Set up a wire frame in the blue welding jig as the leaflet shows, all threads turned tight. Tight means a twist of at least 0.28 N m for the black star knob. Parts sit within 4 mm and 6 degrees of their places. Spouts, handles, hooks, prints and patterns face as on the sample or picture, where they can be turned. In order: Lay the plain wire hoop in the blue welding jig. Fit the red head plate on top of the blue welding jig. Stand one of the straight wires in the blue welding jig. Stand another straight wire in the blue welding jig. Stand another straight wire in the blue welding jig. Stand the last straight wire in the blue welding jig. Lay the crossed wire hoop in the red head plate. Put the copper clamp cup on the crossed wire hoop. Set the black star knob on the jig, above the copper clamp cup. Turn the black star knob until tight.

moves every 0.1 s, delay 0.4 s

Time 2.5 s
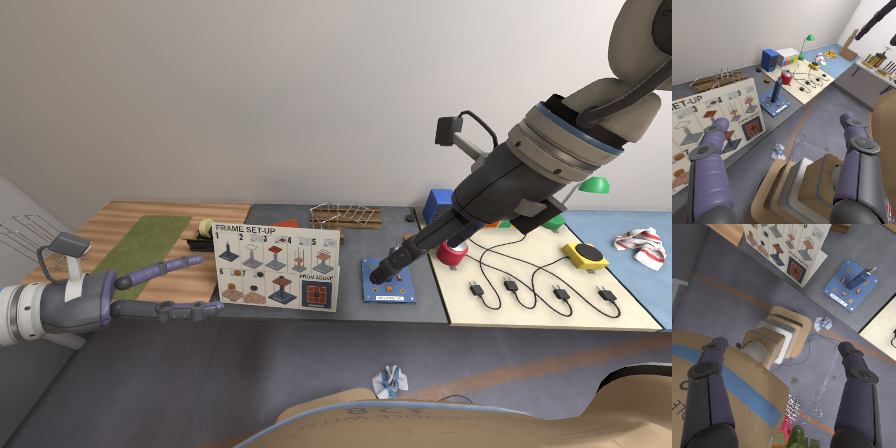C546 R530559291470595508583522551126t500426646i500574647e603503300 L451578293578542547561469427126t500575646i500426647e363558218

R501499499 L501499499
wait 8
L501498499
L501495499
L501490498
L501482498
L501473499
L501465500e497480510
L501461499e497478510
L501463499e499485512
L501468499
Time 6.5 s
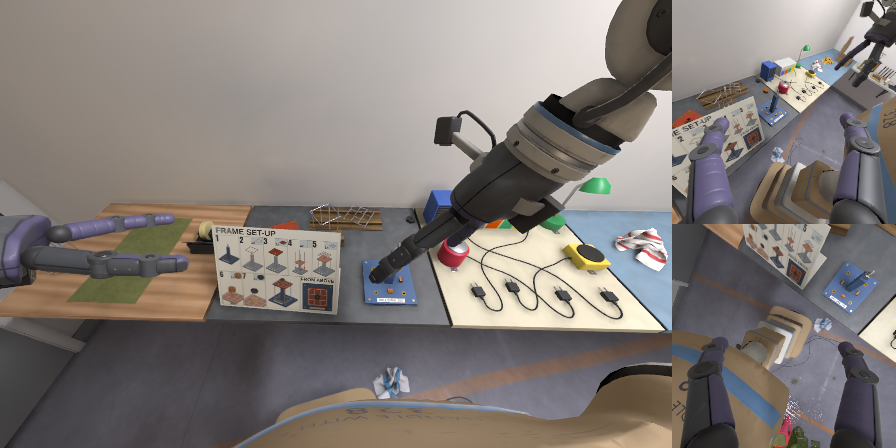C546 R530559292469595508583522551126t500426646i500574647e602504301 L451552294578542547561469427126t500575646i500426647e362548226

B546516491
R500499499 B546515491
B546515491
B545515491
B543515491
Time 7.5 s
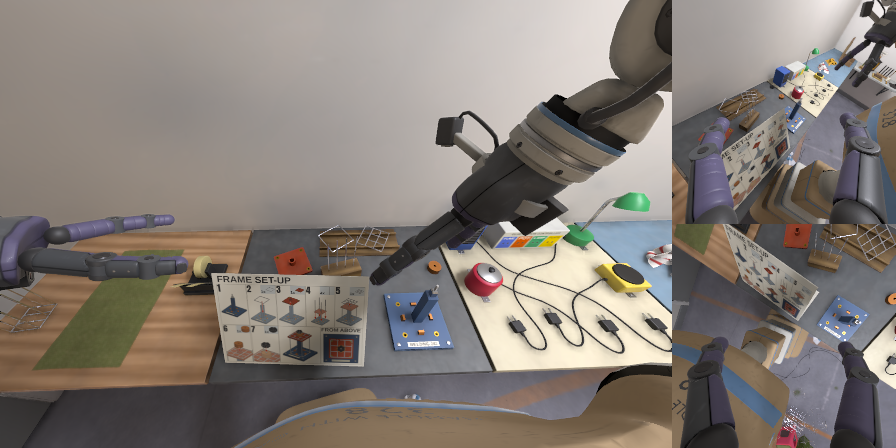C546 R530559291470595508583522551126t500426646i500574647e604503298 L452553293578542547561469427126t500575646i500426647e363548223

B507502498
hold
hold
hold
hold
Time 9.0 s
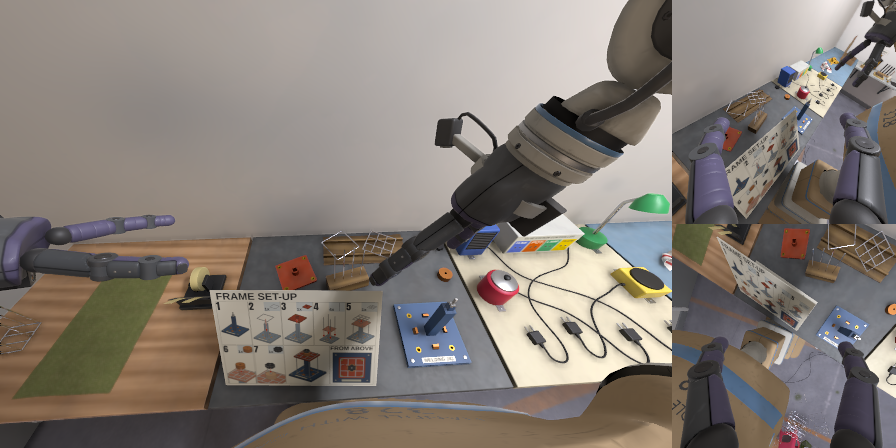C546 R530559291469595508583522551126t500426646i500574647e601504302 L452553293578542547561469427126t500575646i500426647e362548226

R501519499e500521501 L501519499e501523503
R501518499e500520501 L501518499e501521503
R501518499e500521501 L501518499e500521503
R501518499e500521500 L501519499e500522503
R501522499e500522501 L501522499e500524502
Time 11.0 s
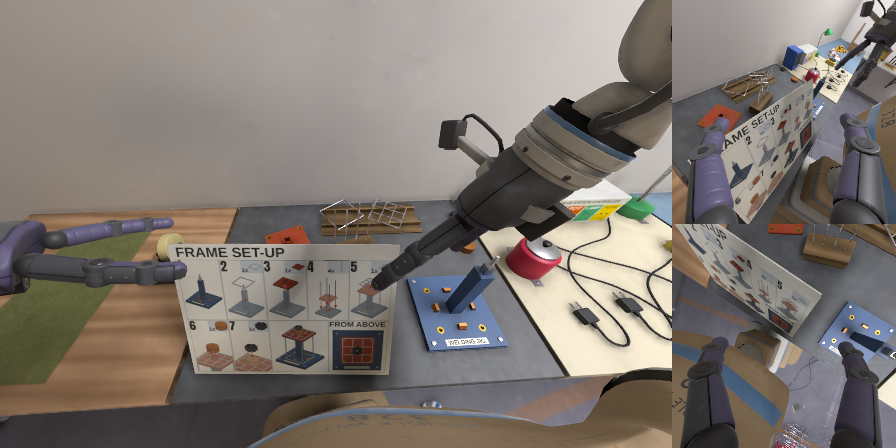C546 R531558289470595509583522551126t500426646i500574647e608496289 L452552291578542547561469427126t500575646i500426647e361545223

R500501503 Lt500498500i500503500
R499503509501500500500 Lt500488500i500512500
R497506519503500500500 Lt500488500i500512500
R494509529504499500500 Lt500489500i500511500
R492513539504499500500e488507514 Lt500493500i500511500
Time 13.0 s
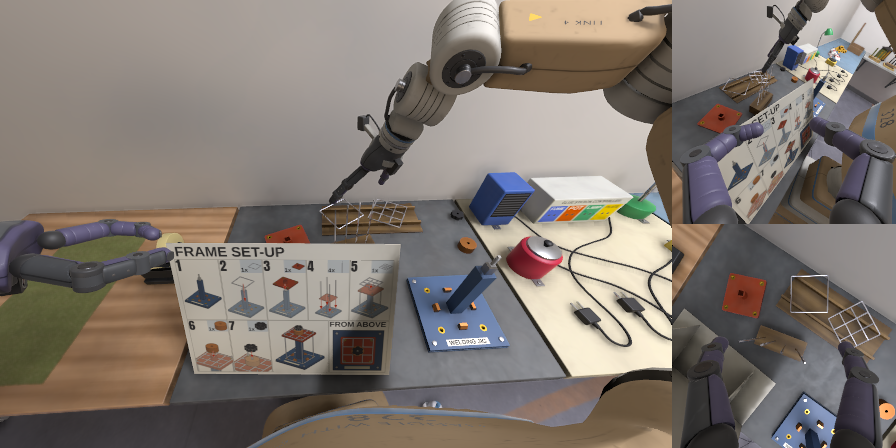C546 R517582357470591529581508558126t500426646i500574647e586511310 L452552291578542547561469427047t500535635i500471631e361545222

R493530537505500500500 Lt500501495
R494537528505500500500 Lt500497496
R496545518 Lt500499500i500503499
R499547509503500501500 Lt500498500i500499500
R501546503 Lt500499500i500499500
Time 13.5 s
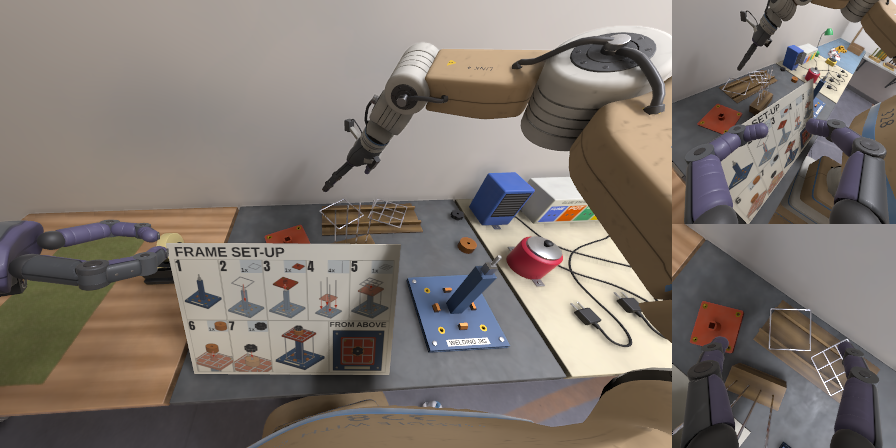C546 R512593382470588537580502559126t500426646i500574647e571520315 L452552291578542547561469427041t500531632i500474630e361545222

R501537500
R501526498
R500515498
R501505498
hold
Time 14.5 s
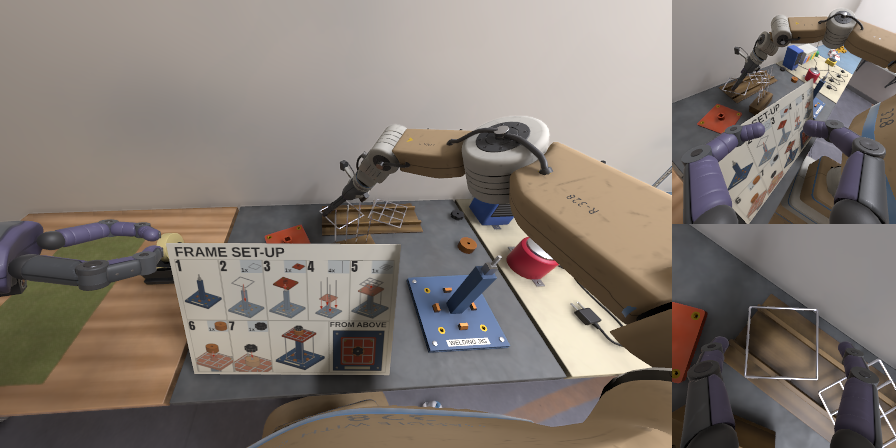C546 R510623389470586540580500560126t500426646i500574647e561542318 L452552291578542547561469427040t500529630i500472630e362545221

R503497498
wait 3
R500503498500501500500
R499507498500503500500
R499512498500504500500
R500515498500504500500
R500516498500503500500
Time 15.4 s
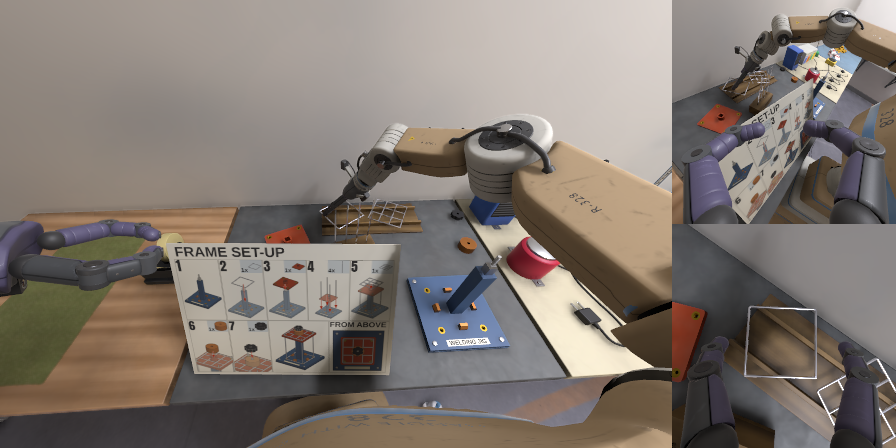C546 R510623389470586541580500560126t500426646i500574647e562542318 L452552291578542547561469427040t500529630i500472630e362545221

R500515499500502500500
R501512499
R502508498
R503505498500500500500
hold
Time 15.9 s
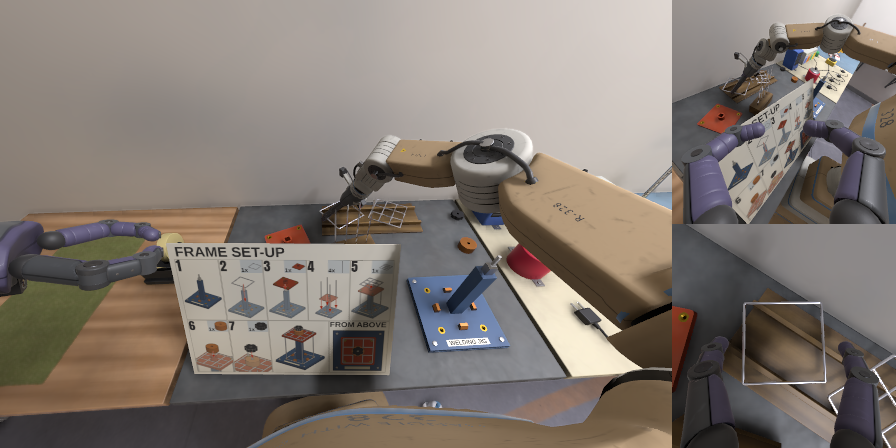C546 R509630389473587542583500555126t500426646i500574647e558547317 L452552291578542547561469427040t500529630i500472630e362545222

R501503497t500507501i500495500
hold
Rt500508501
Rt500509502i500494500
Ri500494501
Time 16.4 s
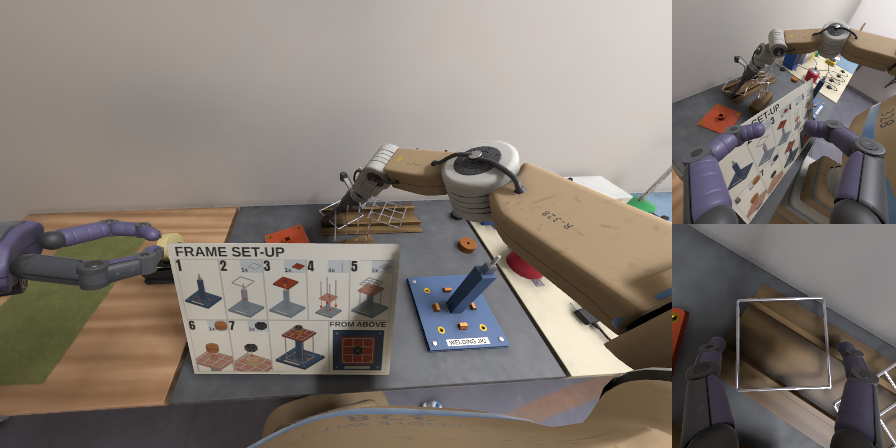C546 R509633390472586541584502554126t500423645i500574647e557550317 L452552291578542547561469427040t500529630i500472630e361545222

Rt500509502i500493501
Rt500509502i500493501
Rt500509502i500493501
Ri500493501
Rt500504502i500492501
hold
Ri500492501
Ri500492501
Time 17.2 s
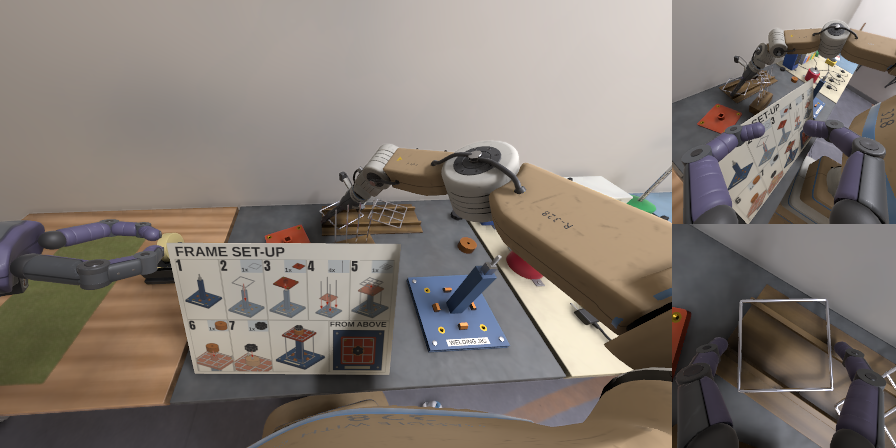C546 R509633390471586541584502555124t500426644i500567646e557550317 L452552291578542547561469427040t500529630i500472630e362545222

hold
Ri500492501
Ri500492501
hold
Ri500492501
Rt500508503i500494502
Rt500512504i500488502
Rt500513504i500487502
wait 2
Rt500507501i500491501
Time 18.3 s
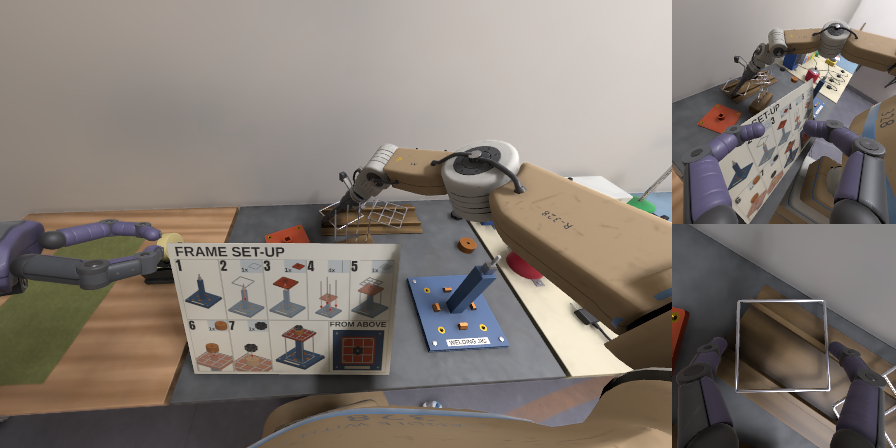C546 R509633390472586542584501555119t500426644i500561646e557550317 L452552291578542547561469427040t500529630i500472630e362545222

hold
R502501497
R502497497
R500489495500500501500
R496479492501499502500t500507501i500488501
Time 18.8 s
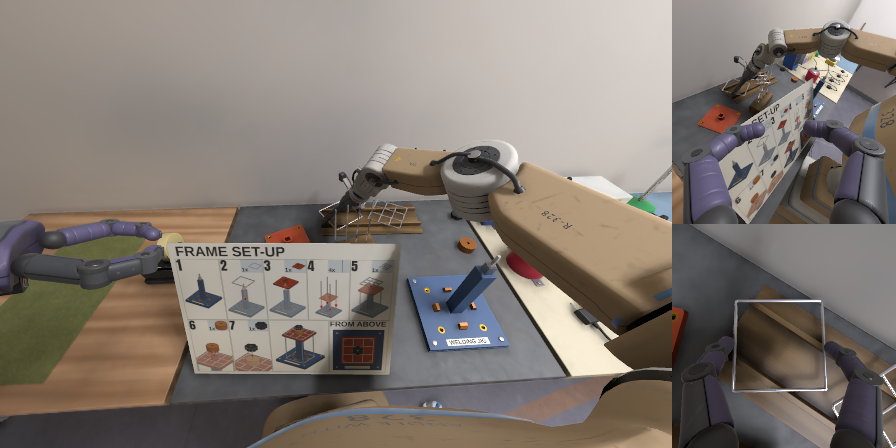C546 R509633390473586543584499554106t500433646i500556646e556550317 L452552291578542547561469427040t500529630i500472630e362545222

R491469487502497502500t500507500i500491500
R486461484502496503500t500506500i500493500
R485459483502496503500t500502499i500497500
R491473489t500503499i500496500
R498490495t500504499i500495500
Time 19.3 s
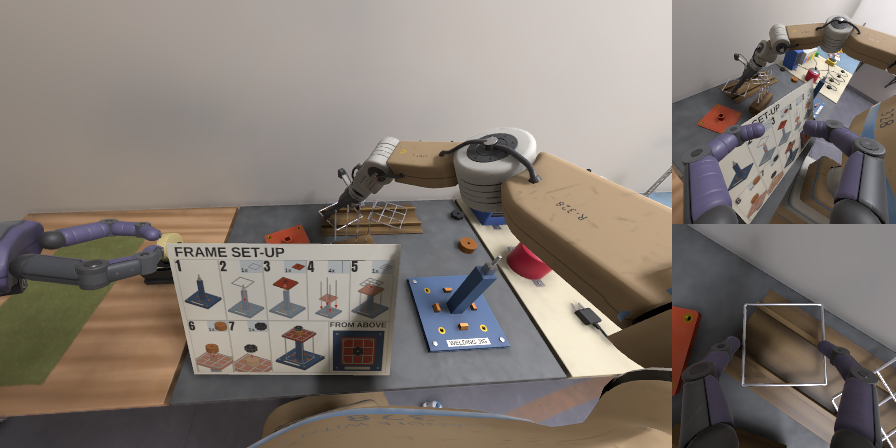C546 R507625387471585543583500556088t500441647i500546647e562543317 L452552291578542547561469427040t500529630i500472630e361545221

Rt500507499
Rt500507500i500495500
Rt500506500i500495500
Rt500505500i500495499
Rt500504500i500495500
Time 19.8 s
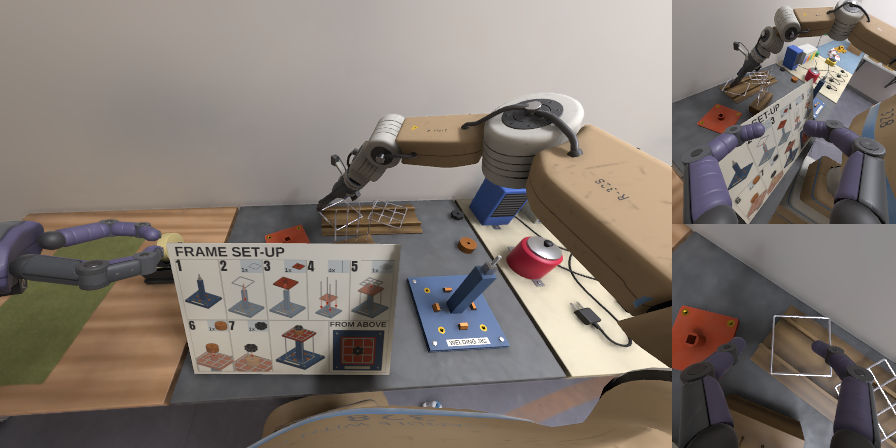C546 R502614382467584544581501559077t500447646i500540647e565536318 L452552291578542547561469427040t500529630i500472630e362545222

Rt500504500i500495500
Rt500505500i500495500
Rt500505500i500495500
Rt500505500i500495500
Rt500505500i500495500
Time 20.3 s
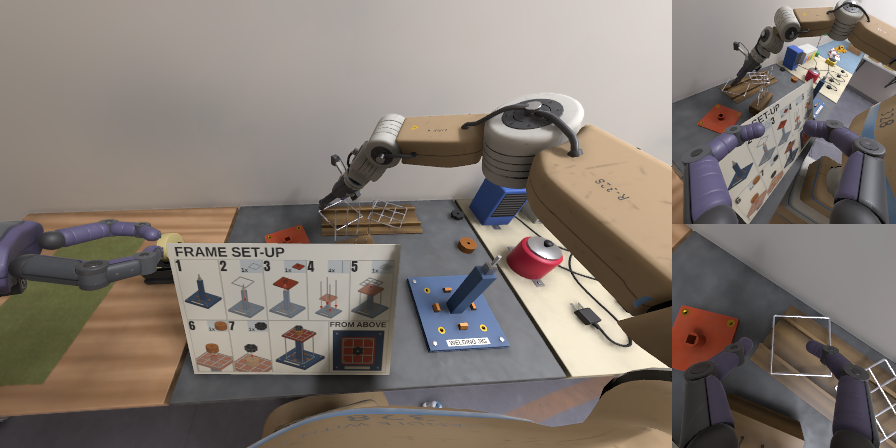C546 R502614382467584544581501559062t500455646i500533647e565536318 L452552291578542547561469427040t500529630i500472630e362545222

Rt500505500i500495500
Rt500505500i500495500
Rt500505500i500495500
Rt500505500i500495500
Rt500505500i500495500
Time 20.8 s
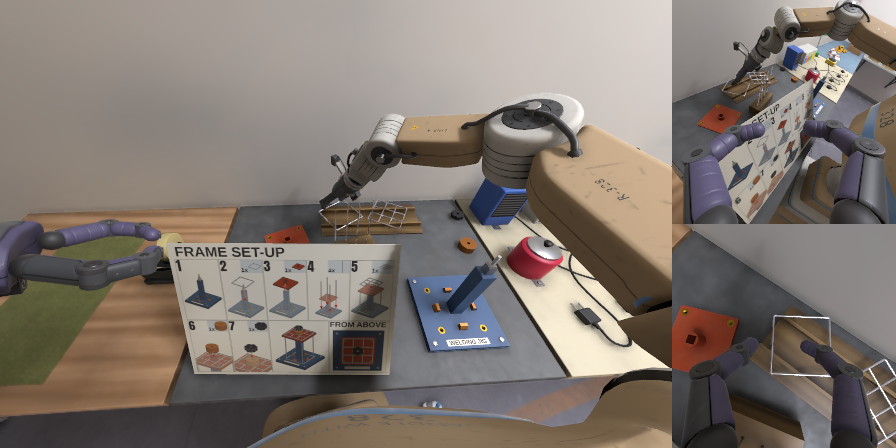C546 R502614382467584544581501559047t500462646i500527647e565536318 L452552291578542547561469427040t500529630i500472630e362545222

Rt500505500i500495500
Rt500505500i500495500
Rt500505500i500495500
Rt500505500i500495500
Rt500505500i500494500
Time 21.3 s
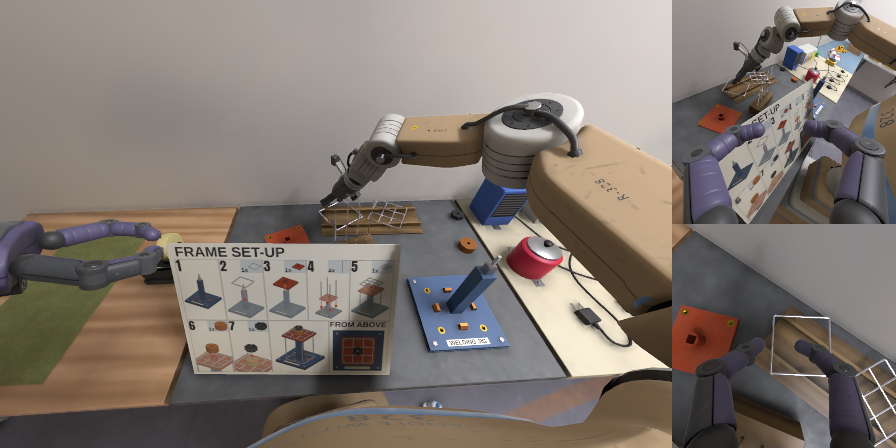C546 R502614382467584544581501559033t500470646i500520647e565536318 L452552291578542547561469427040t500529630i500472630e362545222

Rt500505500i500494500
Rt500505500i500494500
Rt500505500i500494500
Rt500505500i500494500
Rt500505500
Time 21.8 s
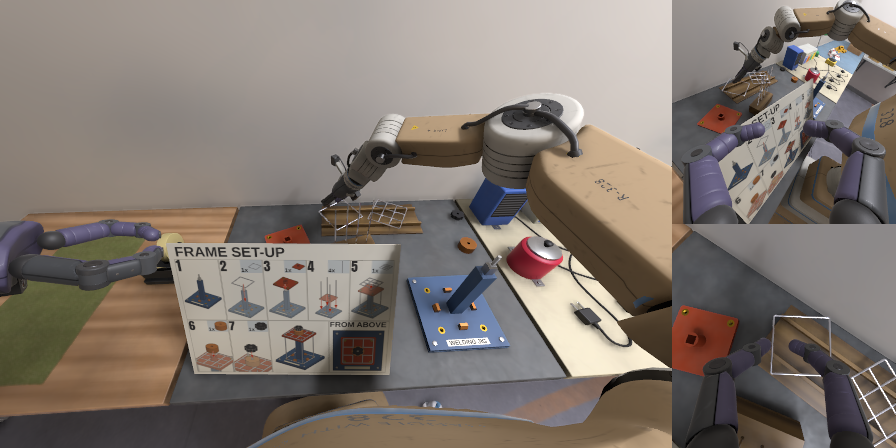C546 R502614382467584544581501559018t500477646i500512647e565536318 L452552291578542547561469427040t500529630i500472630e362545222

Rt500505500
R501497499t500505500
R501494500t500505500
R502488501t500505500
R503479503t500505500
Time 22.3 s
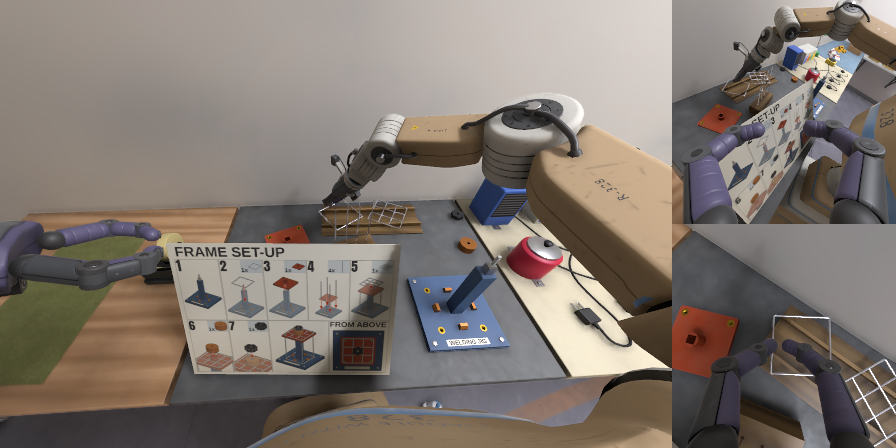C546 R502614382467584544581501559003t500485646i500505647e565536318 L452552291578542547561469427040t500529630i500472630e362545222

R504471505500500499500t500506500
R505464507t500503498i500495497
R505460507499500499500t500503498i500494497
R504462507499500499500i500495497
R503470505t500504498i500494497
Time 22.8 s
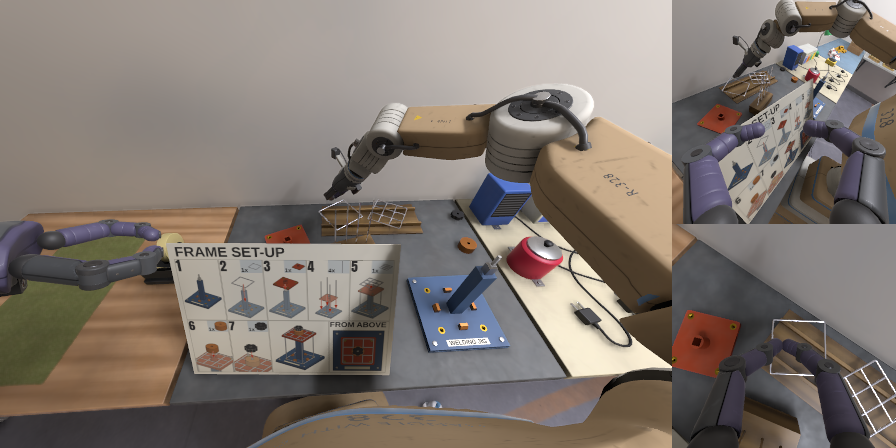C546 R503608384467584544581501559000t500491647i500505647e565533318 L452552291578542547561469427040t500529630i500472630e362545222

R503480503
R503488501i500494498
Rt500504499
Rt500503499i500495498
R501499499
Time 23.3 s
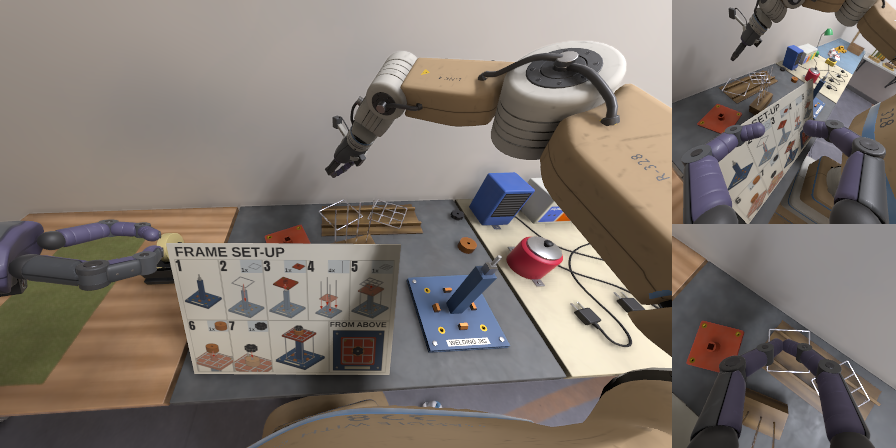C546 R504591388468585543581500559000t500492646i500505647e562523316 L452552291578542547561469427040t500529630i500472630e362545222

hold
hold
hold
hold
R502499498t500503498
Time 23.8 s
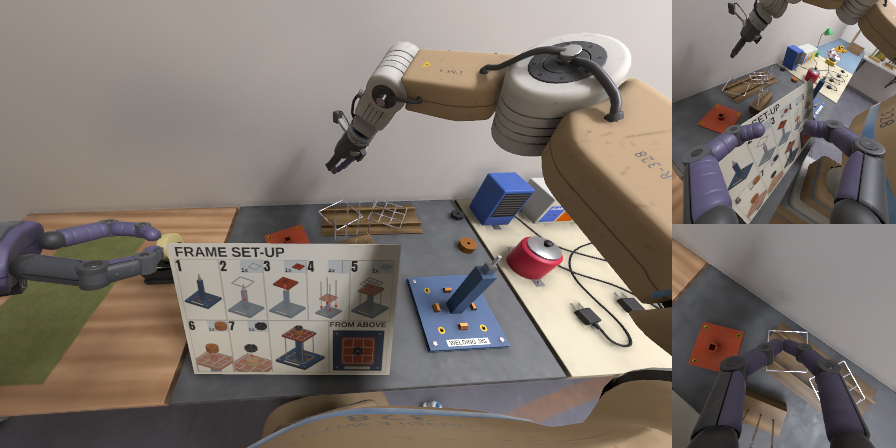C546 R504589388469585543581500559000t500492646i500505647e562522315 L452552291578542547561469427040t500529630i500472630e362545222

hold
Ri500496498
R502499499t500503499
hold
Rt500502499
R501502498e495504500 L501502499e501507504
R501510498e495510500 L501510499e500514504
R501518498e496518500 L501518499e499514499
R502523499e497523501 L502517500502500499500e498503491
R502522499500500500500e497522501 L506506500505502496500e499497487
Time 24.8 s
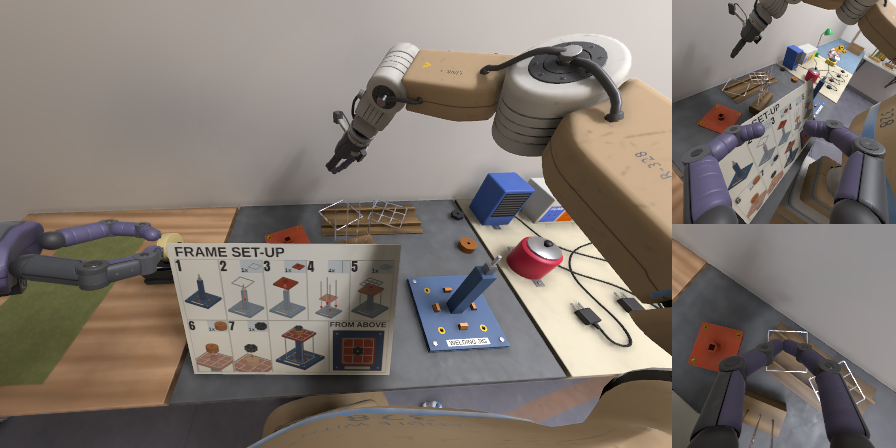C546 R505589388469585543581500559000t500491646i500505647e562522315 L452552291578542547561469427040t500529630i500472630e362545222

R502517498e497518501 L514499498506504494500e500497494
R502509498e497511500 L525493494505509495500e502492508
L518499495501507501500e505462501
L490515501496496506500e507456482
L473523503493490506500e506466472
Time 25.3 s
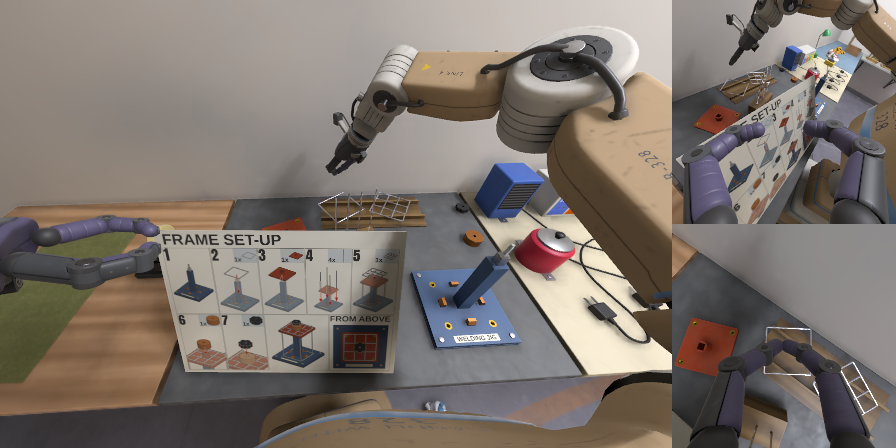C546 R505590387469585542581500559000t500491646i500505647e562520315 L454549290580537547558470425040t500529630i500472630e361538217

L474520502494490504500e505480477
Le503490488
hold
Ri500497498
R502502499t500497501i500503501
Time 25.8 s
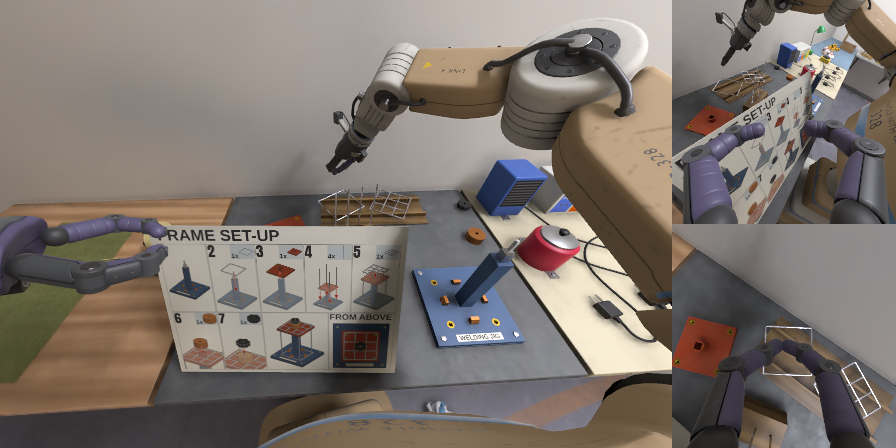C546 R505589387469585543581500559000t500491646i500505647e562519314 L454551289580540545558470424040t500529630i500472630e363525214

R501506499t500474505i500529506
R501515501t500448504i500558504
R502526503499501499500t500444499i500563498
R502533504t500461495i500545494
R502536504499500499500t500479495
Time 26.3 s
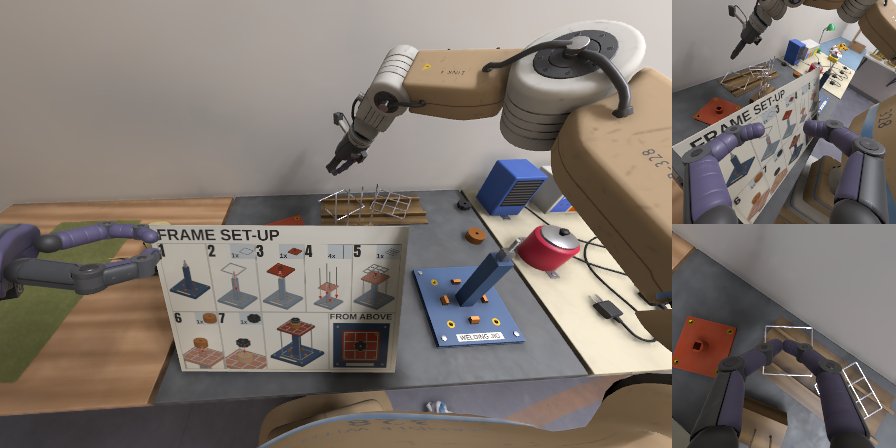C546 R505590387469585542581500559000t500490646i500506647e562520314 L452552290578541547561469427040t500529630i500472630e363522211

R503531504499500499500
R502520502
R501510500i500501500
Rt500502500i500499500
R502500498i500499500
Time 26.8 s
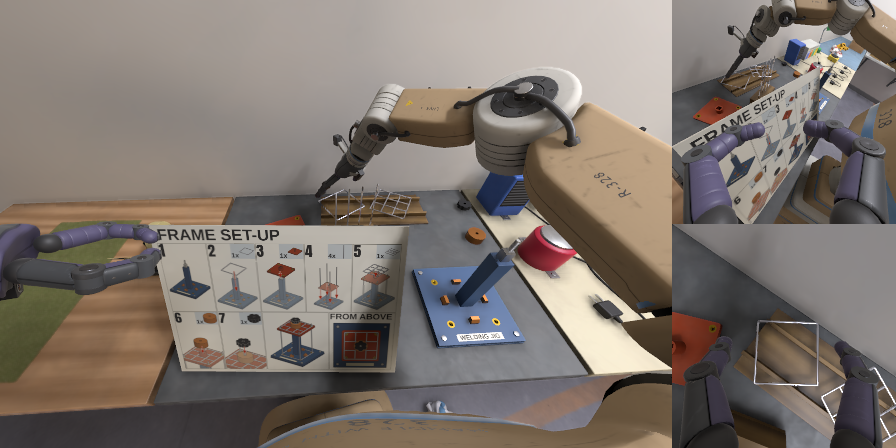C546 R505607389471587541581500558126t500427646i500571647e557531316 L452552290578542547561469427040t500529630i500472630e363522211

Rt500502500
hold
R502500499
R503504498
R504509498500501500500
